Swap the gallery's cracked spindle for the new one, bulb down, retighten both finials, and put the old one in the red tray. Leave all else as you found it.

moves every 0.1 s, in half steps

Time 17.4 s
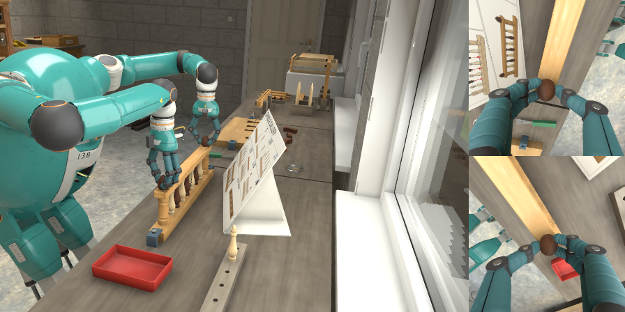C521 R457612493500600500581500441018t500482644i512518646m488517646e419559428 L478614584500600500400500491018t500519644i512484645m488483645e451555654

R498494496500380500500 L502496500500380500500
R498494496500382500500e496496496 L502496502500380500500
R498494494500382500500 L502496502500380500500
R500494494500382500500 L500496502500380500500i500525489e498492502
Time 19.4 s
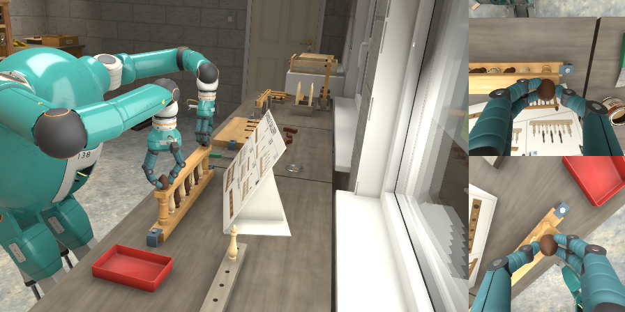C521 R458612493500600500418500442018t500483644i512518646m488518646e420563429 L479614584500600500522500597018t500519644i512484645m488483645e450552654

hold
R502494500500496500500 L498496498500496500500
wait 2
R500500500500500500500t500533482m500470485
hold
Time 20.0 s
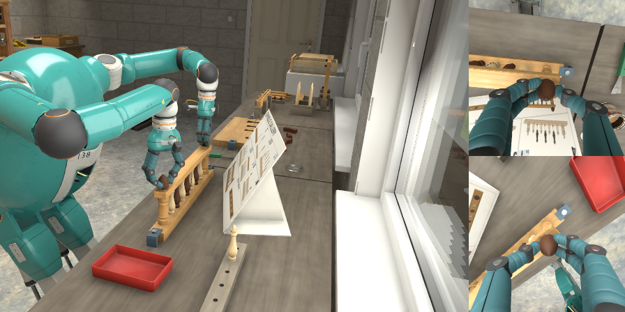C521 R458612493500600500422499438018t500483644i512518646m488518646e420563429 L479614584500600500518500598018t500519644i512484645m488483645e450552654

Lt500464477i500524489m500528486
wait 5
Rt500531483i500472487m500472486 Lt500465479i500523490m500527487
R500496500t500516493i500486495m500486494 Lt500482492i500511496m500514495
R502494500t500499500i500500501m500500501 Lt500501500i500500501m500500501
R502494500502502498500t500499500i500501500m500501500 Lt500501500i500499500m500499500
R500494500502510498500t500498500i500502500m500502500 L498498498500508500500t500502500i500497500m500497500
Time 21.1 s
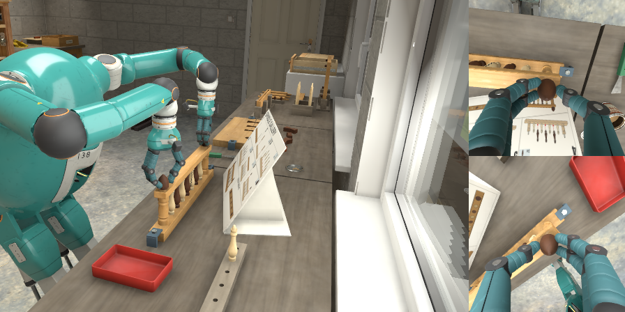C521 R458611493500600500421500439023t500481644i512521647m488521647e420563429 L479613584500600500519500598023t500522645i512483646m488481646e450552654

R500498498500550500500t500497500i500502499m500501499 L500500500500550500500
R500500498500594502500t500498500 L502500502500594500500
R500500498500614500500m500500499 L502500502502614500500
R498500496500618500500 L502500500502618498500
